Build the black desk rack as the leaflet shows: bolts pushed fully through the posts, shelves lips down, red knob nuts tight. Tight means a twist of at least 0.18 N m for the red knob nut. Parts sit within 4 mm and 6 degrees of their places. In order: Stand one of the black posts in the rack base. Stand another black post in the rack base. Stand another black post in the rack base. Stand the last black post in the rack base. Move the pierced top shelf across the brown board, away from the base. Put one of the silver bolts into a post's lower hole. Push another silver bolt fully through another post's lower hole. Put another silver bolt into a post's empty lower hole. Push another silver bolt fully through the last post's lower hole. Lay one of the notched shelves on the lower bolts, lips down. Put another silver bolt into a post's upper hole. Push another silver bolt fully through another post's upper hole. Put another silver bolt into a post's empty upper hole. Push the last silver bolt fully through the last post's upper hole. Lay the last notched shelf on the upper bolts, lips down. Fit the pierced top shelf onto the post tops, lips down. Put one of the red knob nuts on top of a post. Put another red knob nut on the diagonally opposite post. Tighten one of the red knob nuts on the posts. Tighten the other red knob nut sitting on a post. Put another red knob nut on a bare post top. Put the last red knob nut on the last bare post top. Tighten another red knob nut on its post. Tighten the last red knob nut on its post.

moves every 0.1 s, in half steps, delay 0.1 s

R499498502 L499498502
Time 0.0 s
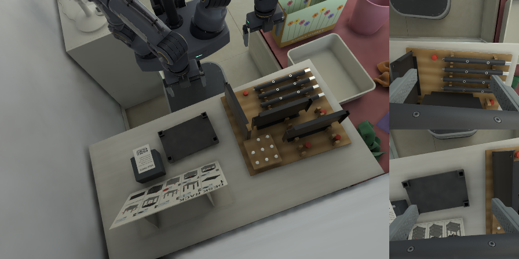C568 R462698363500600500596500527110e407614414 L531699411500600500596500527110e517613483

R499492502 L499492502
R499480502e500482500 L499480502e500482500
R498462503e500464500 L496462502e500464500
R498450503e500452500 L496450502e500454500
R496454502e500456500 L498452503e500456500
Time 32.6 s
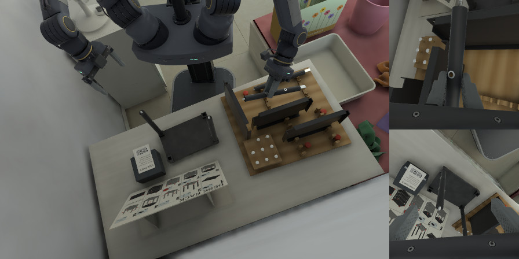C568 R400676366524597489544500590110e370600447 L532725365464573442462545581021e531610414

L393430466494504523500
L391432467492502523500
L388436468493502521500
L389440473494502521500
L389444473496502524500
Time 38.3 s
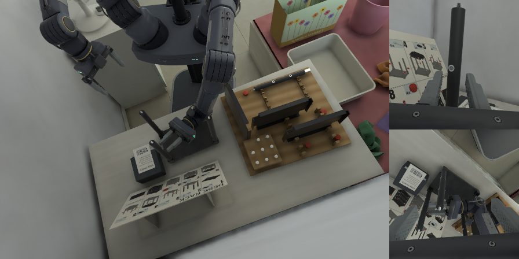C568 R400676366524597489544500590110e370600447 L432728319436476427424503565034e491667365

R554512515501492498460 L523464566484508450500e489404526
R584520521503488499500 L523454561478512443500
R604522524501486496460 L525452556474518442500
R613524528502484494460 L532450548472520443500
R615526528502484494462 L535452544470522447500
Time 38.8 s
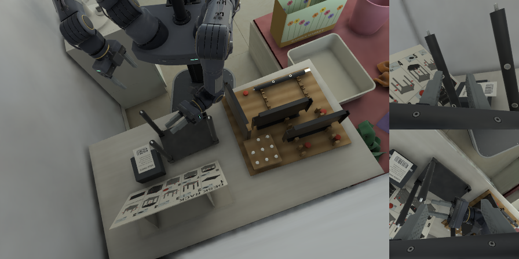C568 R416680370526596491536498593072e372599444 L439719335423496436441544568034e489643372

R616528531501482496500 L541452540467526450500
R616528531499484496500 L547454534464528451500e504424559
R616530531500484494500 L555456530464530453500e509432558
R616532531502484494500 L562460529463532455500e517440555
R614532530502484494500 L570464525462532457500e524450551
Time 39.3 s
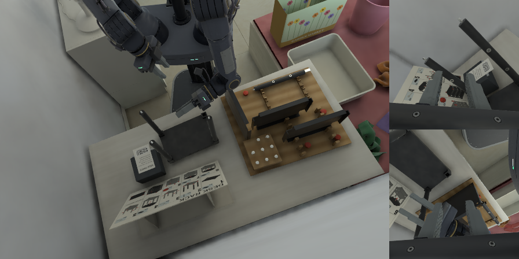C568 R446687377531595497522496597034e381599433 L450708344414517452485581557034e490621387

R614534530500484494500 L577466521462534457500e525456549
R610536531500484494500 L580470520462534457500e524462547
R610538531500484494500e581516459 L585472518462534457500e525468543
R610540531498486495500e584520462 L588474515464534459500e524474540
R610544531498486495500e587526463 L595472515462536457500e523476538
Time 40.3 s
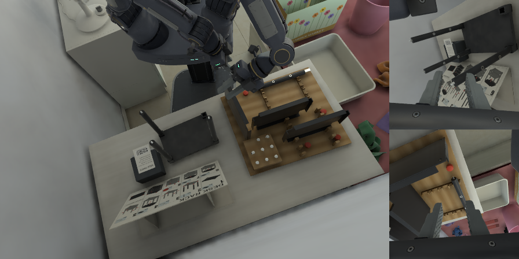C568 R504710393537593506495496600034e422610412 L496693353424561478565573480034e503604411

R593568525498488495500 L593468514467536456500e519484543
R587576523496488492500 L593466514467538456500e521486542
R584582520497488490500 L593466512467538456500e522488544
R577588517500488487500 L591466513469536457500e524490545
R570592512501488485500 L587468512470534459500e525492543
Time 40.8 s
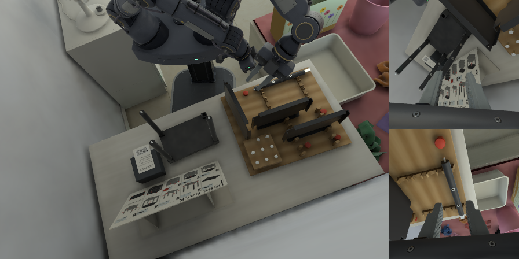C568 R528729399540591508484498599034e445626408 L521685357445581478572533439034e509600423

R563596508500488481500 L575472510474530465500
R556594505501488479500 L559478508480524472500
R542580500502490482500 L530486506491514484500
R529562497502492484500 L508494503
R514534497
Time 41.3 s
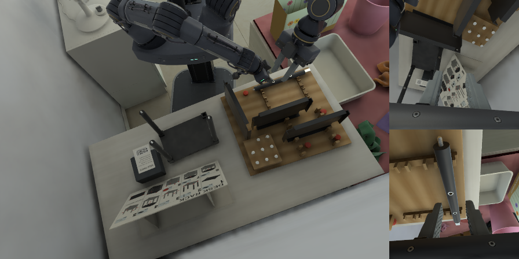C568 R544753402552584515473499596034e455652398 L539679359463589472560500420034e514599432

hold
hold
hold
hold
hold
L494498504
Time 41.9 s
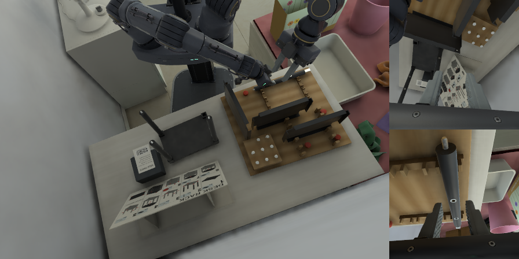C568 R546758401555582516471500596034e455658396 L539679358463589473560500420034e514599432

hold
L494496504
hold
L497498503
R497498501
R502502501
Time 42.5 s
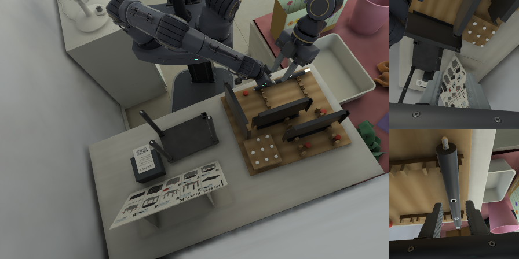C568 R546758401555582516471500596034e455658396 L538679359463589473560500420034e514598433

R509514503501498498500
R518528509
R522538510
R523534508
R518526509
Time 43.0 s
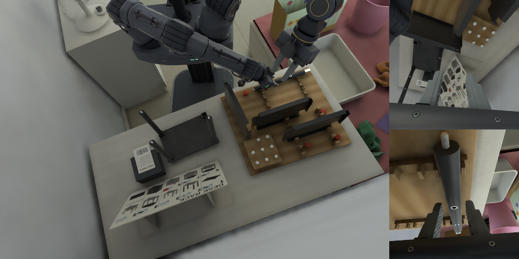C568 R551764402555582517470500596034e458664396 L538679359463589473560500420034e514598432

R511514504
R503506503
hold
hold
R499498502500500500466
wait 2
R497498501
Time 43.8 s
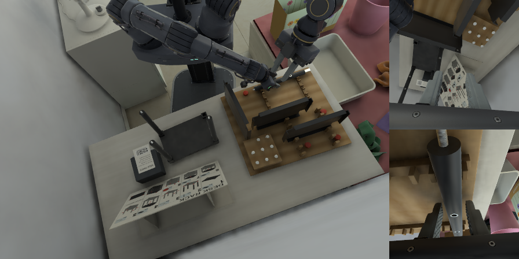C568 R553767403555582517470500596034e460669398 L538679359463589473560500420034e514598432

hold
hold
hold
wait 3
R497488501
R494474500
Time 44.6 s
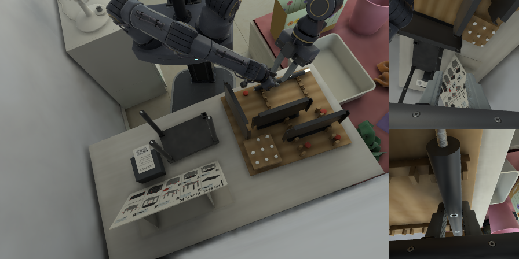C568 R553767403555582517470500596022e460669398 L538679359463589473560500420034e514598432

R488456498499500502500
R478444496498498506500
R460430494498498518500
R443424492496498530500
R425418490493498544500
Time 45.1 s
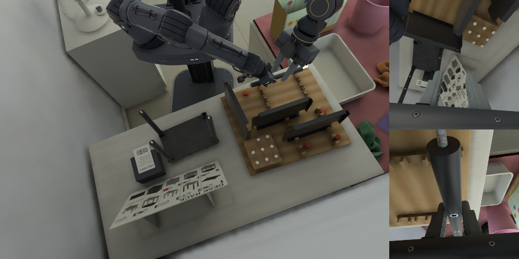C568 R547754401548586516470499595022e458657399 L538679359463589473560500420034e514598432

R408422490491496554500
R393424489490498558500
R383432490487498559500
R373436493487498559500
R372440497487496559500
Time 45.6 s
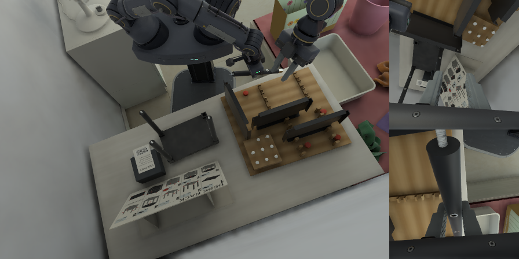C568 R521736398502600508470493595022e457636412 L538679359463589473560500420034e514598432

R369444498487494559500
R369448493487492559500e500474540
R373454480486492557500
R377458464485490554500
R389466441482490551500
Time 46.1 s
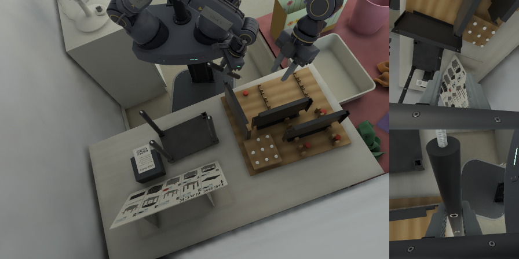C568 R489723395454589495469489594022e455627422 L538679359463589473560500420034e514599432

R403474421479490548500
R424484405475490540500
R438488395473490533500
R455494405476492525500
R472496424481494517500
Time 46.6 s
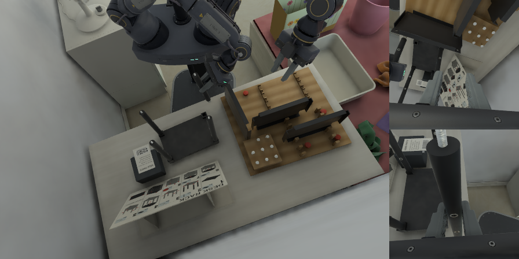C568 R468718372427564475464496593022e458631421 L538679359463589473560500420034e514599432

R485498459488496509500
R493498485
hold
hold
R499498502
hold
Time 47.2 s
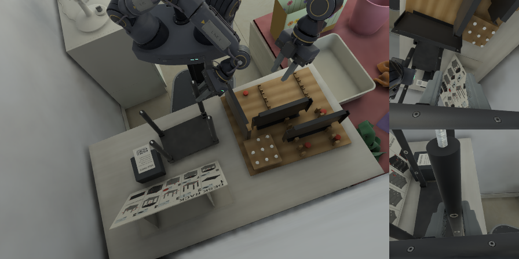C568 R466717364424558469462500593022e460635419 L538679359463589473560500420034e514599433

R499506502
R499516504
R497524503499500502500
R497524503
R497522501
R499522502
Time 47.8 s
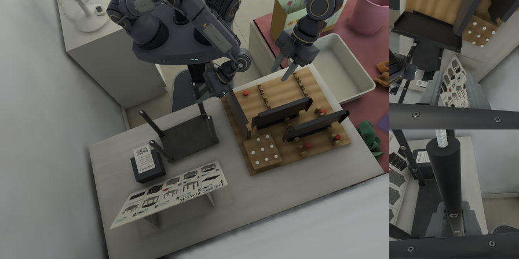C568 R465722365424557469462500593022e462638419 L538679359463589473560500420034e514599432

R499524504
R499526504
R499524502
R497518501
R497510501
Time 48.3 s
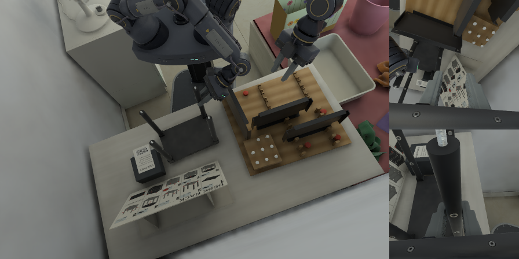C568 R466728365424557469462500593022e464642417 L538679359463589473560500420034e514599432

hold
hold
hold
R497504501501500498513
hold
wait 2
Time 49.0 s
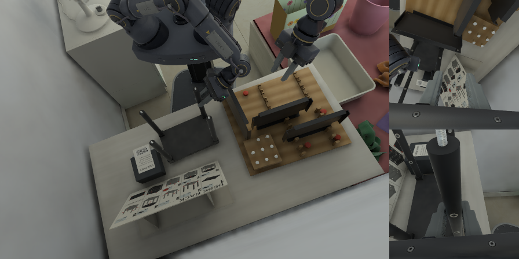C568 R466730365424557469463500593025e464643417 L538679359463589473560500420034e514599432

hold
R499498504498500499500
R506490506
R519480511
R534462518500500494500
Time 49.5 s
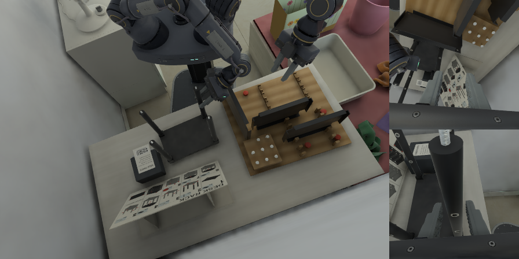C568 R467729365424557469463500593035e464643417 L538679359463589473560500420034e514599432

R544446526501502485500
R542428532501506475500e476442525 L490504503501492498506
R531414537500510464500 L479514505505480498500
R508406537498514457500 L467528509510468495500e476492515
R484402533500518451500 L455544512515456493500e446492502
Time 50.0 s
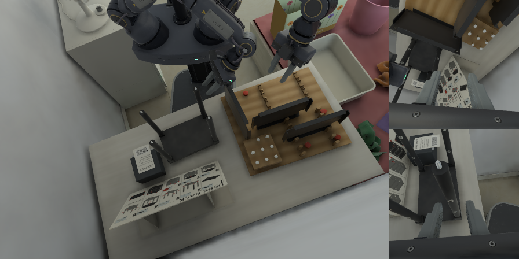C568 R476712372436572473468507594035e459631423 L536681359466590472567502426040e514598434

R456414522503520450500 L450554510518448492500
R432428512504524448500 L448562509520442492500
R414448503505524451500 L450570508522440493500
R400466494505524455500 L451576506523440495500
R392482487505526457500 L450580503523440495500e398534423
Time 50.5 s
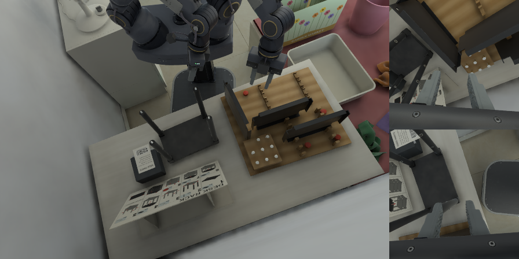C568 R461694376470594484492514599035e427605427 L523698361486596476594506467040e494598429

R392494482506526460500 L448580503522442497500e400546422
R390502482503526461500 L447580505523442495500
R388506481503526461500 L447578506523444495500
R389508484501526462500 L450568508521450495500
R389510484498526463500 L459556509518458496500
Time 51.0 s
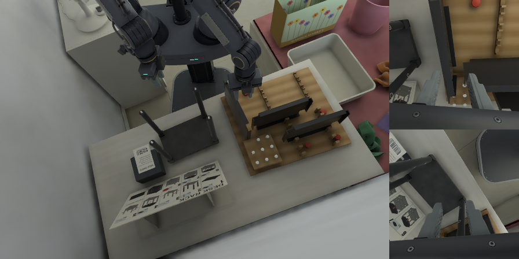C568 R433694371503600491520508598035e393598431 L510719361498600493598503519040e469610410

R391512484498526465500 L472536507511472498500
R393512485496528464500 L488516504504486499500
R407508488496526469500
R421506489496522475500
R448504492497514486500
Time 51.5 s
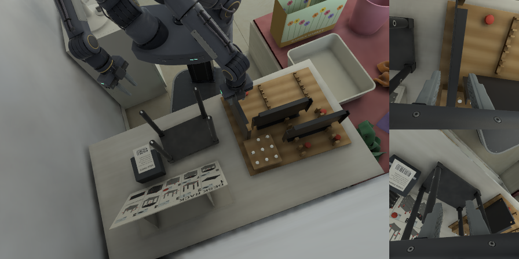C568 R406697366531594484544501590035e374599440 L505725362500600500593500536040e459618404

R475502498
hold
R501498503500500500500
hold
hold
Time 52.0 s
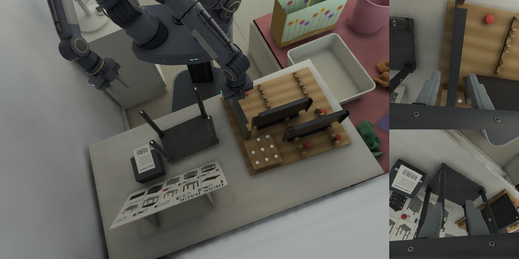C568 R401697366534592481548500588035e372600441 L505725362500600500593500536040e460618404

hold
R504500501
R506500502 L504500501
R505500504 L504500499
hold
hold
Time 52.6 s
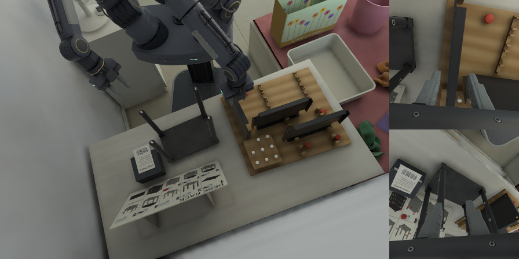C568 R401697366534592481548500588035e372600441 L506725362500600500593500536040e460618404

L501498503
L501502503
L501516503e498510489
L499534502499502502500e502516477
L499548502
L501552504
L501544504
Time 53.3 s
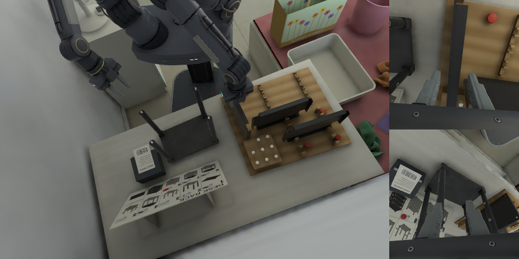C568 R401697366534592481548500588035e372600441 L505731362499600500594501535040e461621400

L501530503
L502514501
hold
hold
L499498502500500500460
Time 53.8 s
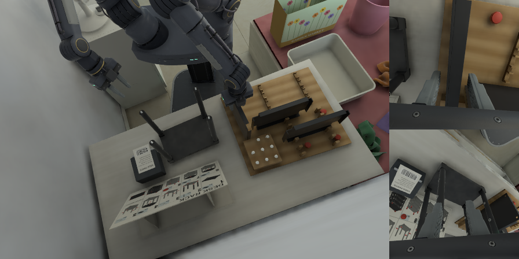C568 R401697366534592481548500588035e372600441 L505738362499600500594501535040e462624395

hold
hold
hold
hold
hold
hold
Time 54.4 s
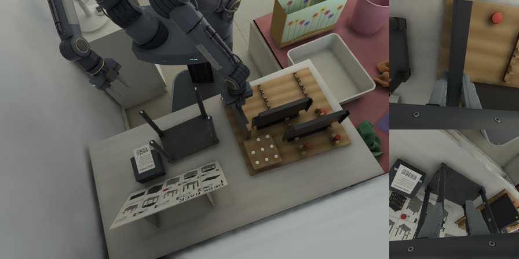C568 R401697366534592482548500588035e372600441 L505738362499600500594501535018e462624396

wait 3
L502488501
L502476501
L499458502e489484524
L501438503e489476536
L503420503497502503500e500462549
